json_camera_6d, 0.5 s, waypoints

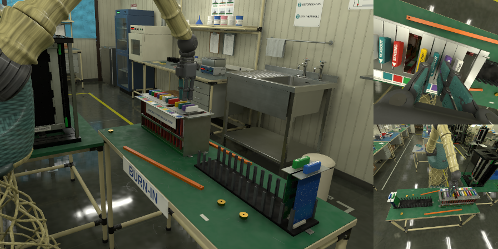R -4 -129 1319, -4 95 32, 54 29 -79, 18. Base. Camera 538, 4 -95 -32
{"arm": {"position": [-0.004, -0.129, 1.319], "rotation": [0.841, -0.144, 0.522, 0.540, 0.287, -0.791], "gripper": 0.018}, "base": [0.000, 0.000, 0.000]}

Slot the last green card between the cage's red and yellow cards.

{"arm": {"position": [0.067, -0.120, 1.206], "rotation": [0.848, -0.137, 0.512, 0.529, 0.287, -0.799], "gripper": 0.022}, "base": [0.000, 0.000, -0.001]}
